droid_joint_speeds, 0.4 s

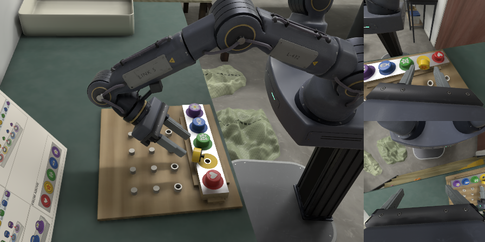R joints -14 6 28 107 -18 81 46, 312 -85 306, 0 0 -100, 0 100 0, 110. L joints 3 67 -14 53 -21 112 -13, 456 313 82, -81 15 -56, 18 98 0, 49. Torso joints 528. Base. Camera 491 890 679, -4 -74 -67, -100 -2 7

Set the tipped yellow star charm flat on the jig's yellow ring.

[0.00, 0.00, 0.00, 0.00, 0.00, 0.00, 0.00, 0.00, 0.02, -0.02, 0.00, 0.18, 0.00, -0.17, 0.04, 0.55, 0.000, 0.000, 0.000, 0.000]
